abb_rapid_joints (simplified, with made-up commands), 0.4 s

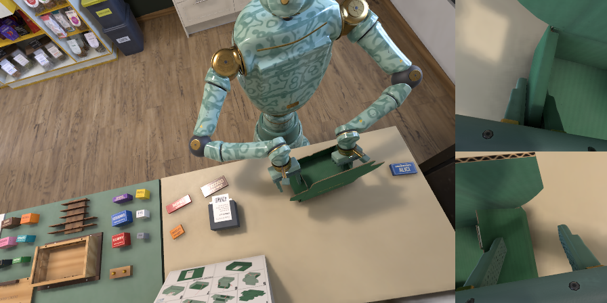R joints 62 44 -69 116 77 -99 97, 484 -171 139, 42 9 -90, 2 -100 -9, 67. L joints 67 29 -96 99 59 -85 109, 489 105 22, 45 1 -89, 1 -100 0, 13. Torso joints 395. Base. Camera 687 -324 1061, -43 -3 -90, 31 93 -19
T_ROB_R: MoveAbsJ [61.8,44.4,-69.2,116.3,77.4,-98.7,96.9], v10, fine, tool0;
T_ROB_R: g_MoveTo 67.4;
T_ROB_L: MoveAbsJ [66.7,28.5,-95.6,99.4,59.0,-85.1,108.8], v10, fine, tool0;
T_ROB_L: g_MoveTo 13.1;
Set_torso [394.7];
Set_base [0.0,0.0,0.0];

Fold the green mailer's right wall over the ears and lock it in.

T_ROB_R: MoveAbsJ [61.2,38.1,-73.1,113.6,69.5,-102.9,101.4], v80, fine, tool0;
T_ROB_R: g_MoveTo 79.3;
T_ROB_L: MoveAbsJ [65.5,27.9,-96.2,98.2,55.9,-84.5,109.9], v20, fine, tool0;
